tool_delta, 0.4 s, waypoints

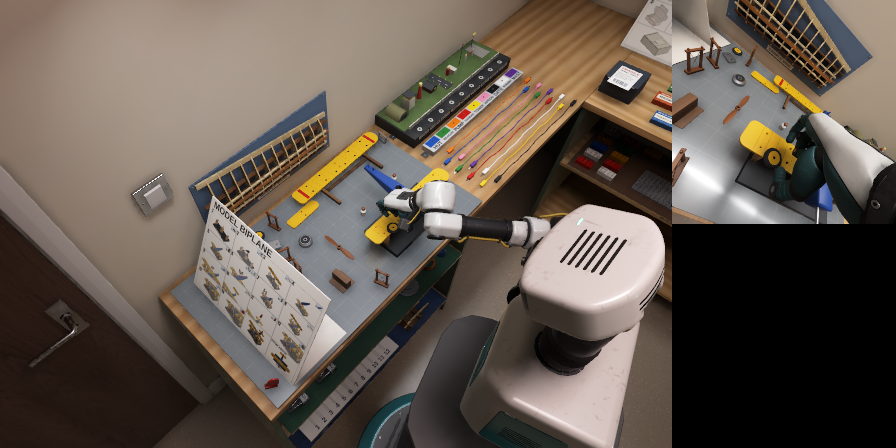R 118 1091 751, -1 100 1, -71 -2 70, 25, tips 16 19 107, 17 74 108, 6 43 74, -10 41 65, -22 40 59. Base. Camera 2071, -3 82 57, 100 4 0

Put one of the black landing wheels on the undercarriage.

R500500498500500500501t501498505i498504506m500500500r500500500l501499501 B500500500
